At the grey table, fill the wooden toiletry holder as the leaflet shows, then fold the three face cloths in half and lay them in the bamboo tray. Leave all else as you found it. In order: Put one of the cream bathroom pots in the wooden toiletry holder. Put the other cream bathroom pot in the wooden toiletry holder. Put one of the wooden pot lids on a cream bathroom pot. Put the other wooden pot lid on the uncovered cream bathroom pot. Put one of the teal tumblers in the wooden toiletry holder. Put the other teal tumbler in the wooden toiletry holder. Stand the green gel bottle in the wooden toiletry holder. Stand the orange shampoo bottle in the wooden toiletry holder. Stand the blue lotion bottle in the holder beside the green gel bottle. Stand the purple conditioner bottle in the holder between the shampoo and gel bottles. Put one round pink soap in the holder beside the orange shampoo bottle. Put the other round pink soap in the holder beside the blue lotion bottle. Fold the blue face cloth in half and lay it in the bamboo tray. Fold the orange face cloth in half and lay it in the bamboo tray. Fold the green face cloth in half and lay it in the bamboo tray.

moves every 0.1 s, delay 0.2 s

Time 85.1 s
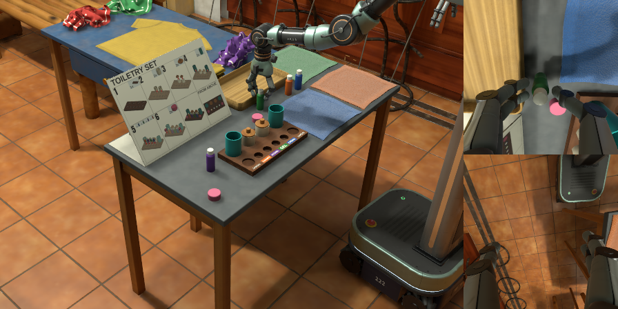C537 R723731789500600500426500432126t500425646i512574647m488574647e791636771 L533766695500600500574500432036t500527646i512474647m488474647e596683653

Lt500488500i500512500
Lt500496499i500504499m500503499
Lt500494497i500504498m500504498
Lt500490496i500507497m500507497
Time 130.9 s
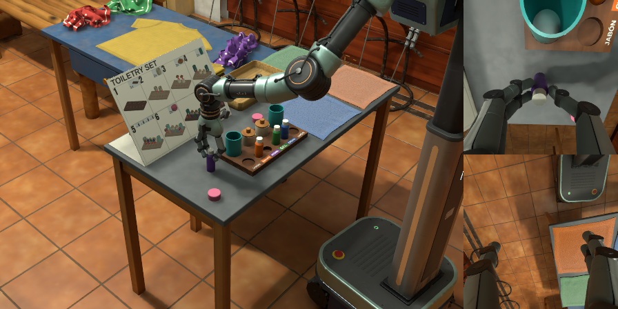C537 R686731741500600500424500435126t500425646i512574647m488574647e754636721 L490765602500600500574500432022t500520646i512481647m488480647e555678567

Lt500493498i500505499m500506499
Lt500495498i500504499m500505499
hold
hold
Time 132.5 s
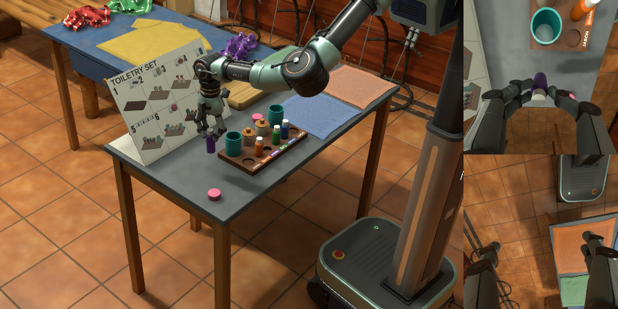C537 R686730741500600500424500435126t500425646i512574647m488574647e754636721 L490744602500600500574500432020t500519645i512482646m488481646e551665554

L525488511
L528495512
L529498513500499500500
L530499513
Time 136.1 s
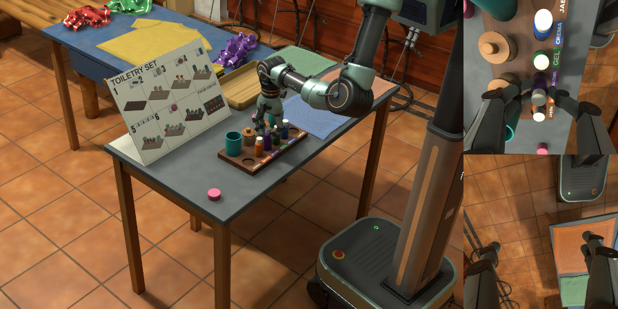C537 R686731741500600500424500435126t500425646i512574647m488574647e754636721 L536760624500600500574500433020t500519645i512482646m488481646e582688560

L500502499
L500502499
L500502499
L500502499
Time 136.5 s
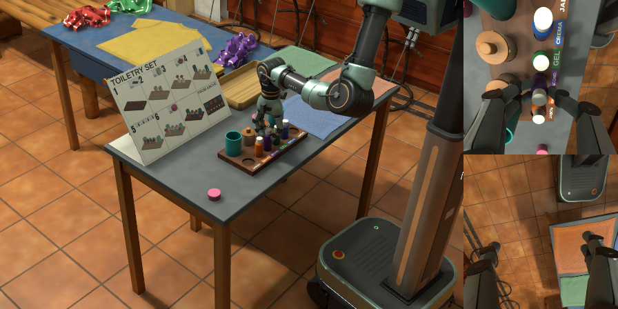C537 R686731741500600500424500435126t500425646i512574647m488574647e754636721 L536761624500600500574500433020t500519645i512482646m488481646e582689561

L500502499
L500502499
L501502499
L501502499
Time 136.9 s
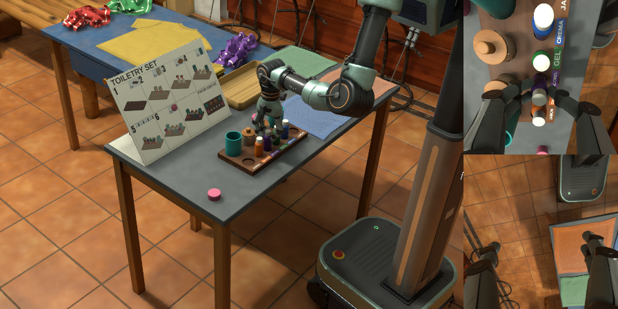C537 R686731741500600500424500435126t500425646i512574647m488574647e754636721 L536763624500600500574500433020t500519645i512482646m488481646e583689561

L501502499
L500501499
L500501499
L500501499
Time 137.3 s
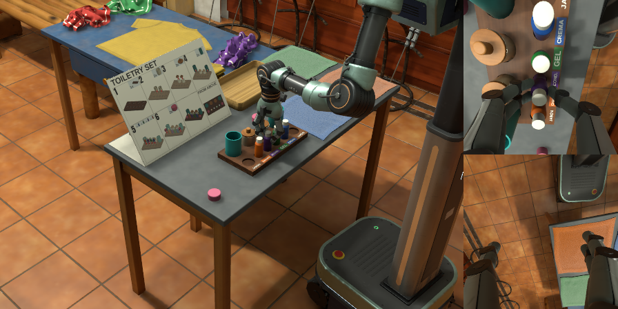C537 R686731741500600500424500435126t500425646i512574647m488574647e754636721 L536764624500600500574500433020t500519645i512482646m488481646e583689562

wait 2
Lt500497499i500502500m500503499
Lt500499500i500500501m500501500
Lt500502500i500498500m500498500
Lt500503500i500497500m500497500
Lt500504500i500496499m500496500
Lt500504500i500496500m500496500
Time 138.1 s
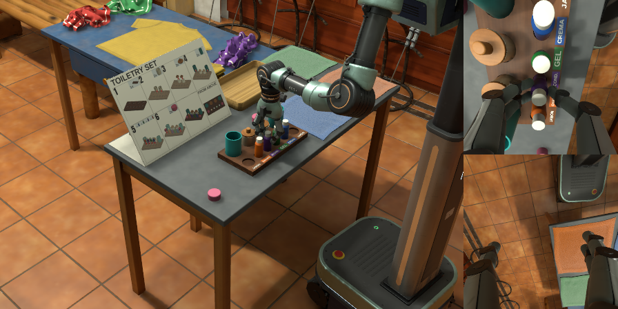C537 R686731741500600500424500435126t500425646i512574647m488574647e754636721 L536764624500600500574500433023t500520645i512480647m488480646e583689562

Lt500504500
Li500498500
Li500498500m500499500
hold
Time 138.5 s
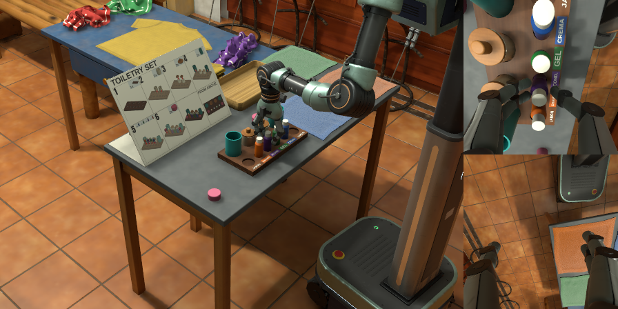C537 R686731741500600500424500435126t500425646i512574647m488574647e754636721 L536764624500600500574500433032t500525645i512476646m488476646e583689562

hold
Lm500499500
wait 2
L500493499
L500487499
L501483499
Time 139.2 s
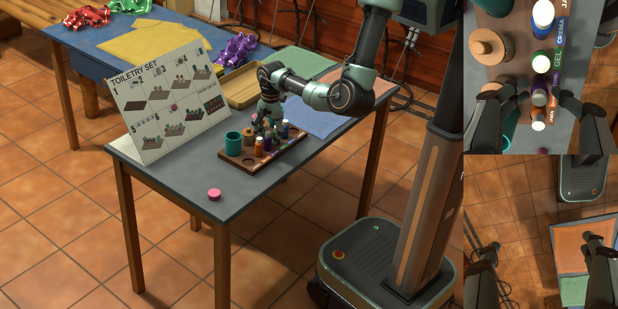C537 R686731742500600500424500435126t500425646i512574647m488574647e754636721 L536762624500600500574500433034t500526645i512475646m488475646e583689561

L501480499
L500477499
L498476497
L493480490
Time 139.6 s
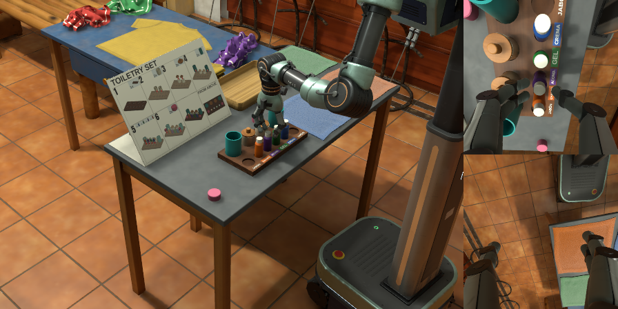C537 R686731741500600500424500435126t500425646i512574647m488574647e754636721 L536755624500600500574500433034t500526645i512475646m488475646e580686558

L487487483500499500500t500505500i500496500m500496500
L483493478500495500500t500510500i500490500m500490500
L481497474500492500500
L480500472500489500500
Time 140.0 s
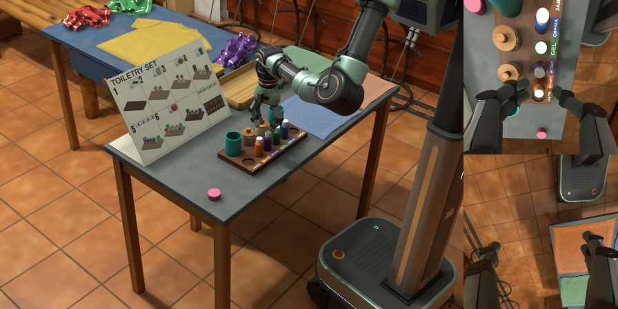C537 R686731741500600500424500435126t500425646i512574647m488574647e754636721 L531748618500600500576500435041t500530645i512472647m488472646e570677549

L479500472500488500500
L478499471500488500500
L479499471500488500500t500501500
L478499471500487500500
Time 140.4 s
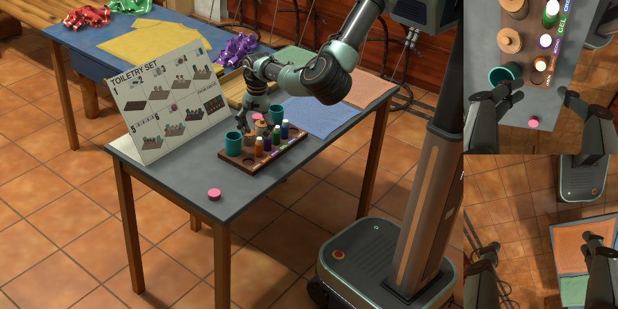C537 R686730741500600500424500435126t500425646i512574647m488574647e754636721 L521749604500600500587500451053t500535645i512465646m488465646e560661542

L477499470500487500500
L477499470500487500500
L478500470500487500500
L478500470500487501500
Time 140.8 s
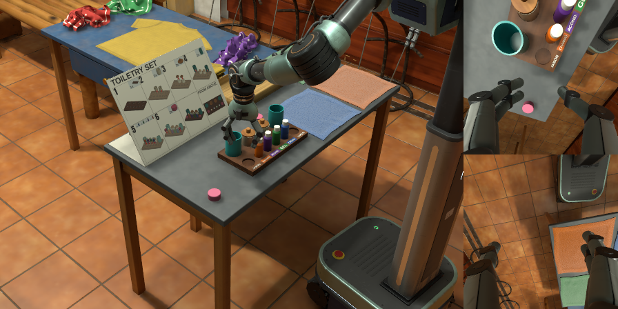C537 R686730741500600500424500435126t500425646i512574647m488574647e754636721 L512749593500600500594500467054t500536645i512465646m488465646e551646539

L479499471500487501500
L479499471500487500500
L479501471500488500500
L481507474499489500500
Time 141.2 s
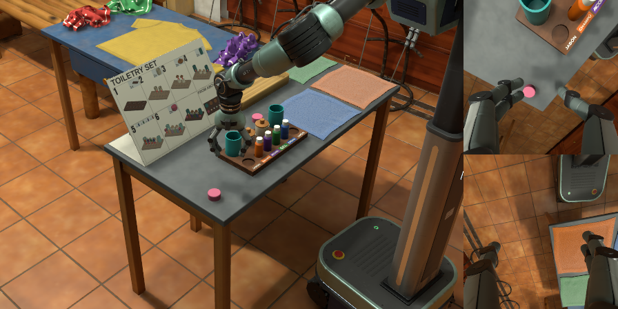C537 R686730741500600500424500435126t500425646i512574647m488574647e754636721 L502749580500600500599500486054t500536645i512465646m488465646e546637540

L483513477499489500500
L488519483500489500500
L492523487500490501500
L496525493500492501500
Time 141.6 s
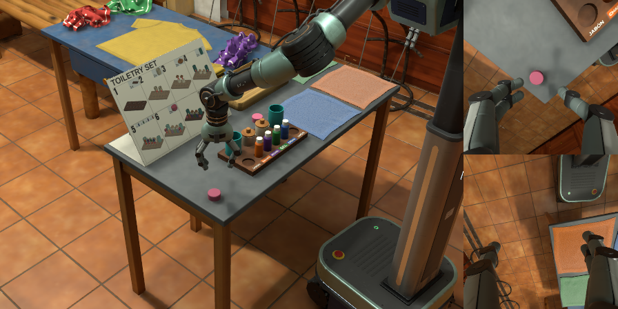C537 R686730741500600500424500435126t500425646i512574647m488574647e754636721 L495754571501600500600499503054t500536645i512465646m488465646e551649541

L499525497499494500500
L500523499
L501520500
L501516500500500501500
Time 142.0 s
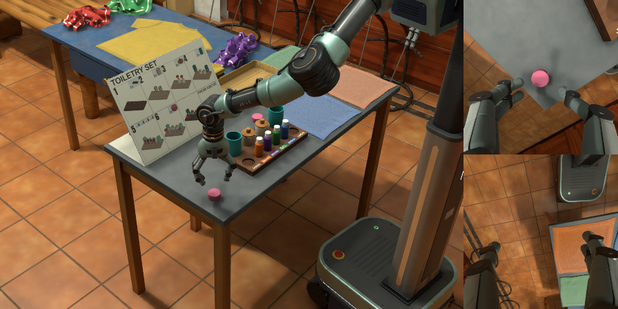C537 R686730741500600500424500435126t500425646i512574647m488574647e754636721 L493765569501600499599499512054t500536645i512465646m488465646e556663547

L501514500
L501508500
hold
L500499499
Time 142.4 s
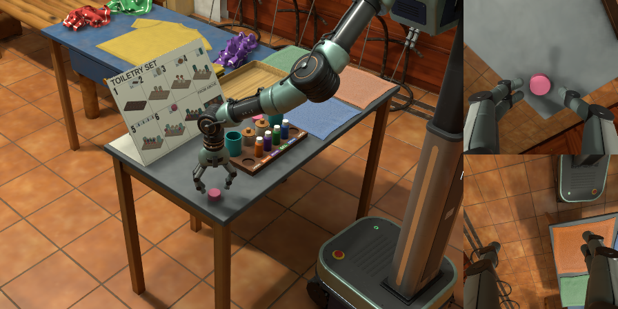C537 R686730741500600500424500435126t500425646i512574647m488574647e754636721 L494771569500600499599500512054t500536645i512465646m488465646e557669551

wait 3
L501504498t500498500i500501500m500501500
L501508498t500495500i500504500m500504500
L501510499t500499500i500501500m500501500
L501508500t500495500i500504500m500504500
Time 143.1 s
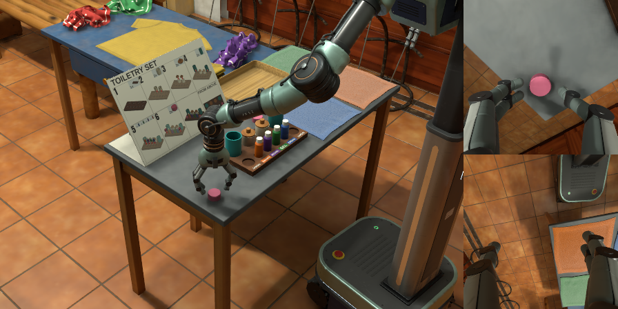C537 R686730741500600500424500435126t500425646i512574647m488574647e754636721 L493773569500600499599500512053t500535645i512466646m488465646e557670552

L501505499t500500501i500501500m500501500
Lt500500501
Lt500501500
hold
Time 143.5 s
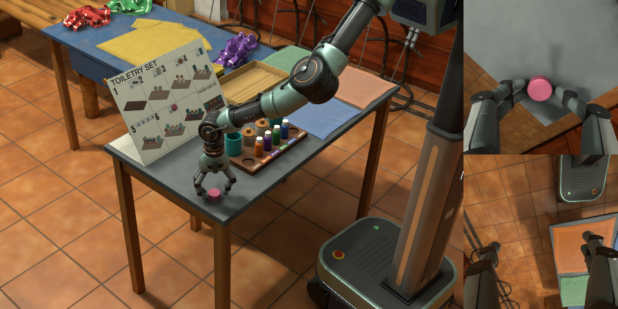C537 R686730741500600500424500435126t500425646i512574647m488574647e754636721 L493776569500600499599500512047t500532646i512468646m488468646e557672555

Lt500495499i500504500m500504500
Lt500487500i500512500m500512500
hold
Lt500499500i500501500m500501500
Lt500497498i500502499m500501499
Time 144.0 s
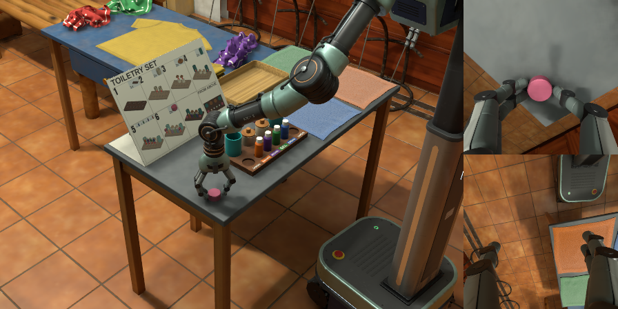C537 R686730741500600500424500435126t500425646i512574647m488574647e754636721 L494776569500600499599500512032t500524646i512476647m488476647e557672555

Lt500493497i500505498m500504498
hold
Lt500493498i500506499m500506499
hold
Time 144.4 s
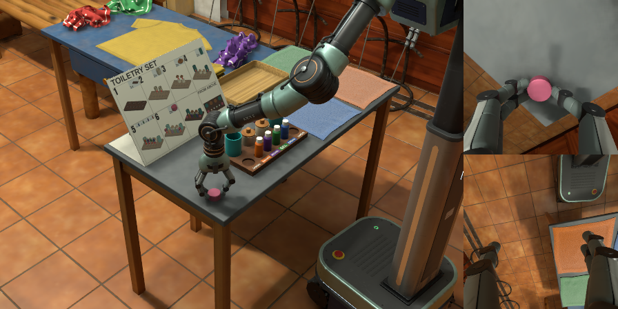C537 R686730741500600500424500435126t500425646i512574647m488574647e754636721 L494776569500600499599500512031t500524645i512476646m488476646e557672555

Lm500505499
hold
L500498500
L500494500
L501489500
L501485500
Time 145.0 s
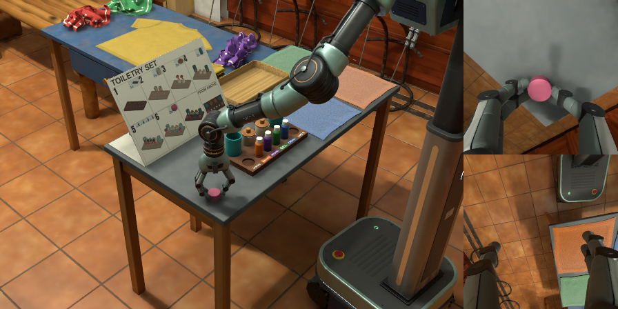C537 R686730741500600500424500435126t500425646i512574647m488574647e754636721 L493775569500600499599500512031t500524645i512476647m488476646e557671554

L502483501
L505484505
L508486510
L512490515
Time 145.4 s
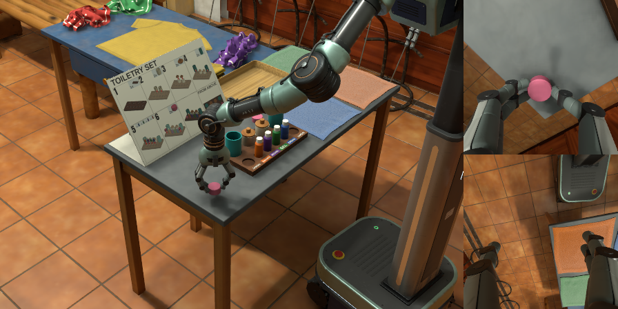C537 R686730741500600500424500435126t500425646i512574647m488574647e754636721 L494769570500600499599500512031t500524645i512476647m488476646e557666548

L514495518
L515498520501500500500
L516499521
L517499521
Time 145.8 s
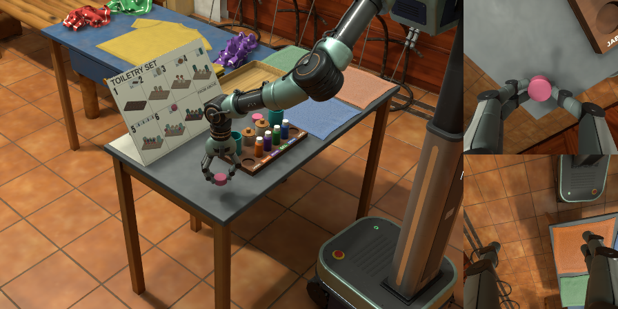C537 R686730741500600500424500435126t500425646i512574647m488574647e754636721 L500766577500600500599500512031t500524645i512476647m488476646e558665546

L516499521
L517499522
L516499523
L517499522
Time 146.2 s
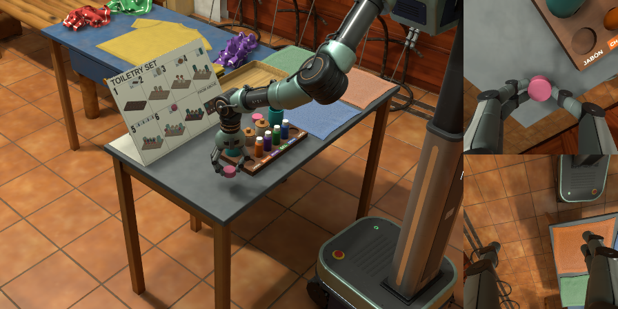C537 R686730741500600500424500435126t500425646i512574647m488574647e754636721 L507766587500600500599500512031t500524645i512476647m488476646e561667546

L516499521
L515499521
L514499520
L514500518
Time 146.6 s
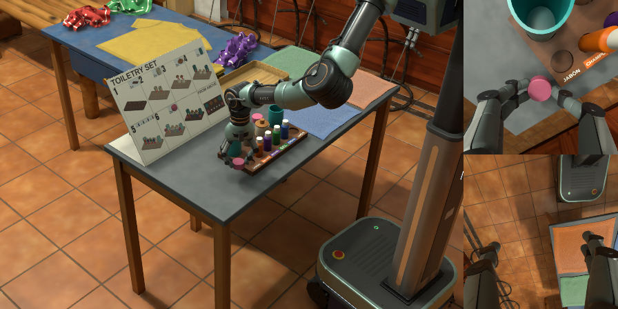C537 R686730741500600500424500435126t500425646i512574647m488574647e754636721 L514766598500600500599500512031t500524645i512476647m488476646e565672548

L514500516
L512501514
L509504512
L506507507
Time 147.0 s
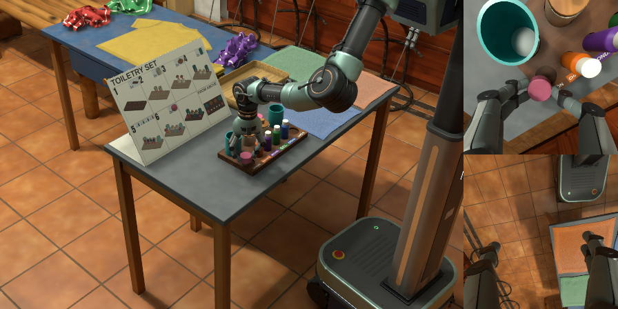C537 R686730741500600500424500435126t500425646i512574647m488574647e754636721 L519767605500600500599500512031t500524645i512476647m488476646e569677551

L503509502
L501506500
hold
hold
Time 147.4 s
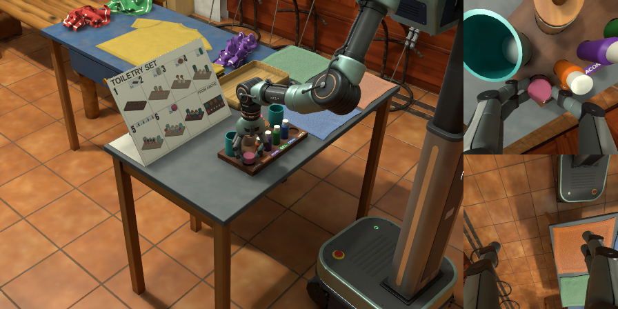C537 R686730741500600500424500435126t500425646i512574647m488574647e754636721 L520770606500600500599500512031t500524645i512476647m488476646e572681554

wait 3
L499500498
L499501497
L500501498
L501501499i500506498
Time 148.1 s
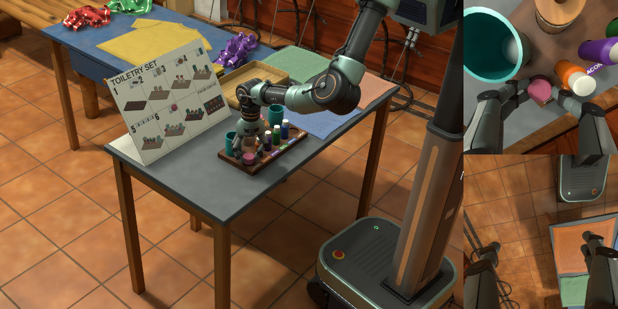C537 R686730741500600500424500435126t500425646i512574647m488574647e754636721 L520770606500600500599500512031t500524645i512476647m488476646e571680554

L501502500
L500502500
L500502499
hold
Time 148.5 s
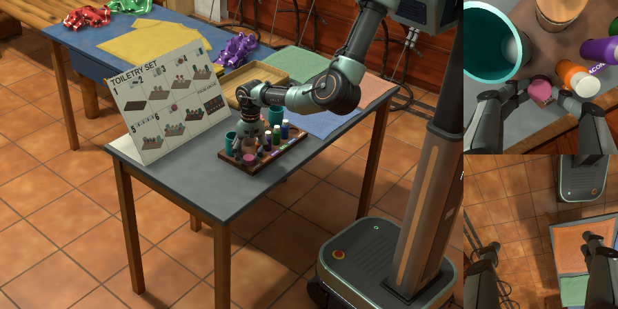C537 R686730741500600500424500435126t500425646i512574647m488574647e754636721 L520771606500600500599500512031t500524645i512476646m488476646e572681554

L501501499
L501502500
L501502500
L500501499
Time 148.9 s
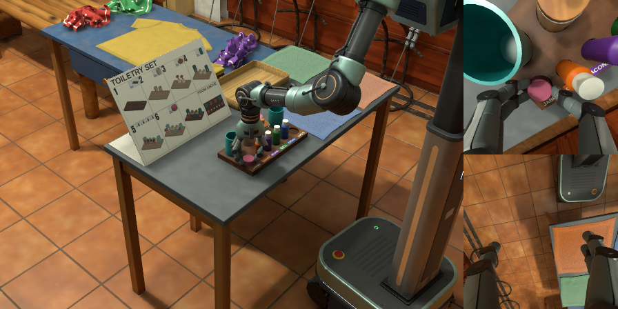C537 R686730741500600500424500435126t500425646i512574647m488574647e754636721 L520772606500600500599500512031t500524645i512476646m488476646e572682555

hold
L500499499
hold
hold
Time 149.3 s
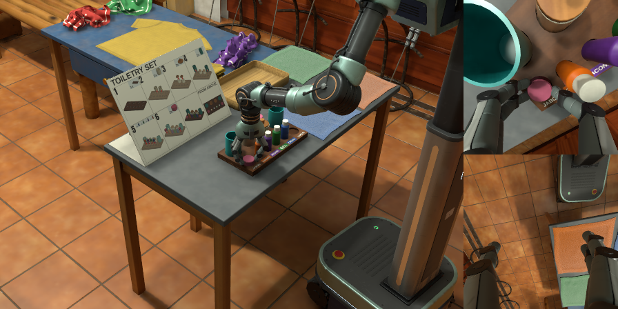C537 R686731741500600500424500435126t500425646i512574647m488574647e754636721 L520772606500600500599500512030t500524645i512476646m488476646e572682555

hold
hold
hold
Lt500495499i500505499m500504499
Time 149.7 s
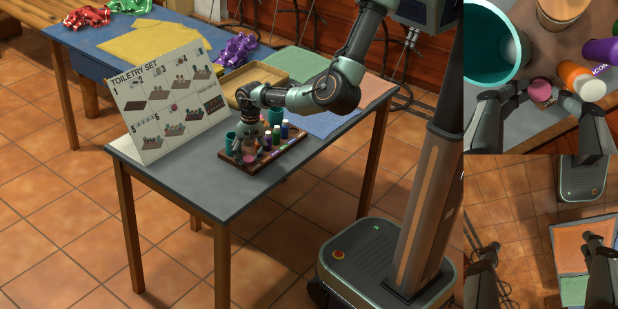C537 R686730741500600500424500435126t500425646i512574647m488574647e754636721 L520772606500600500599500512030t500524645i512476646m488476646e572682555

Lt500498500i500502500m500501500
Lt500501500i500499500m500499500
L501500499t500502500i500498500m500498500
Lt500503500i500497500m500497500
Lt500504500i500496500m500496500
Lt500507500i500494500m500495500
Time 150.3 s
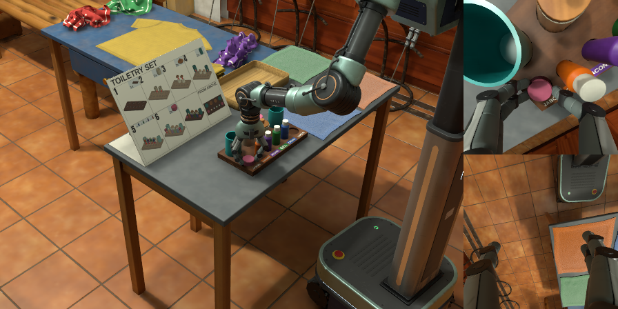C537 R686730741500600500424500435126t500425646i512574647m488574647e754636721 L520772606500600500599500512034t500526645i512475646m488475646e572682555

Lt500507500i500493500
Lt500506500i500494500
Lt500501500i500495500m500498500
hold
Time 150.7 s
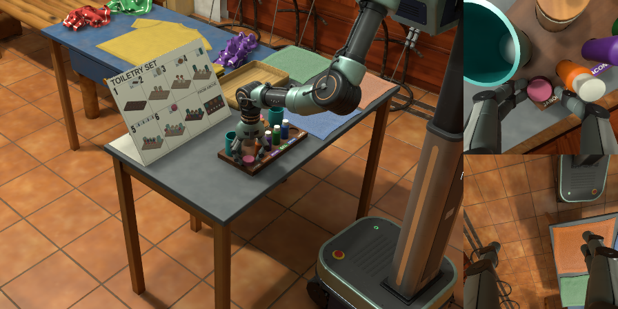C537 R686730741500600500424500435126t500425646i512574647m488574647e754636721 L520772606500600500599500512045t500532645i512469646m488471646e572682555

Li500498501m500498501
Li500500501
Lt500498500i500501500m500501500
Lt500494499i500505499m500504499
Lt500499500i500503500m500499500
L500496500t500501500
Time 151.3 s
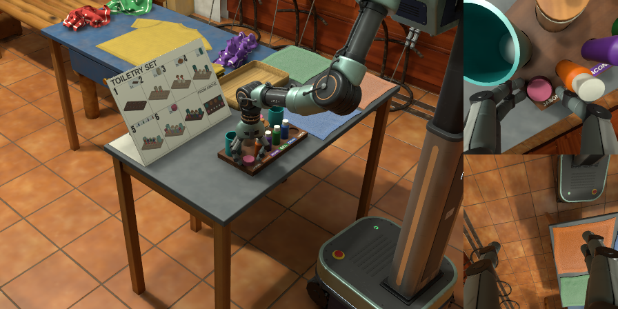C537 R686731741500600500424500435126t500425646i512574647m488574647e754636721 L520772606500600500599500512045t500531645i512467646m488470646e572682555

L501492500
L501489499m500499500
L500488499
L499486499
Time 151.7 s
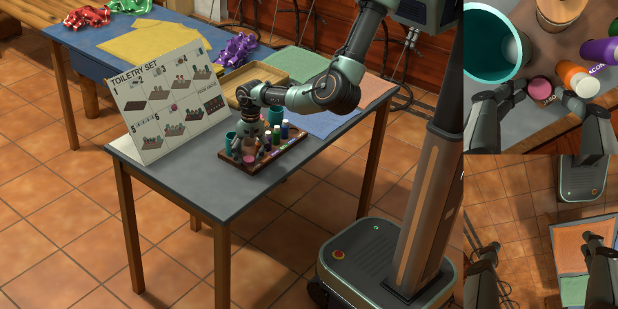C537 R686731741500600500424500435126t500425646i512574647m488574647e754636721 L520769606500600500599500512045t500531645i512469647m488469647e571680553

L500486500
L500485499
L501484499
L501482499
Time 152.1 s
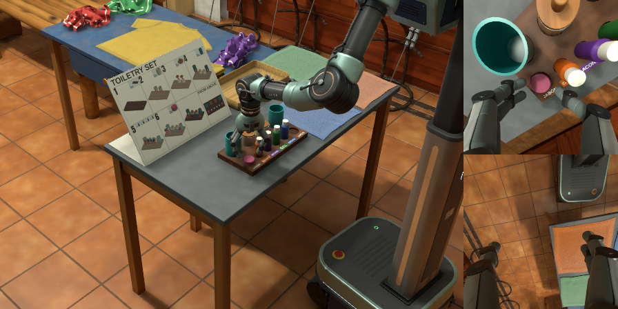C537 R686730741500600500424500435126t500425646i512574647m488574647e754636721 L520764606500600500599500512045t500532645i512469647m488469646e569676550

L500482499
L500481500
L500481500t500504500i500497500m500497500
L501480503500502500500
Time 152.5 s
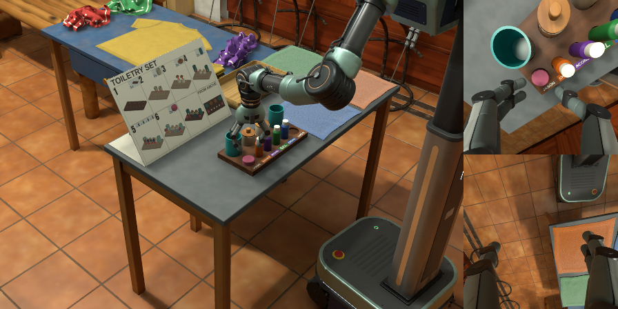C537 R686730741500600500424500435126t500425646i512574647m488574647e754636721 L520756606500600500599500512045t500532645i512469647m488469646e565670546

L501482508500505500500i500497500
L502487514500510500500
L503493519501514500500
L504497522500516500500
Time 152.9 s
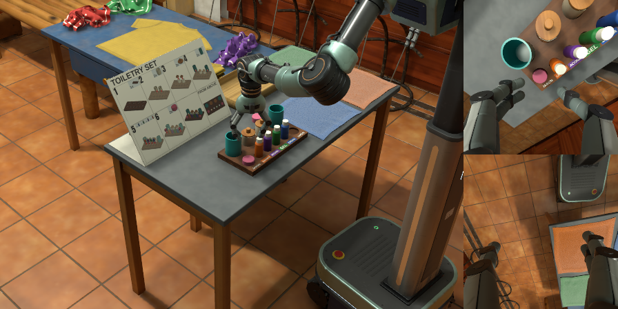C537 R686730741500600500424500435126t500425646i512574647m488574647e754636721 L520749609500600500600500504051t500535645i512467647m488466646e562668546

L504499523500517500500
L504499523500517500500
L504499523500518500500
L504499523500517500500
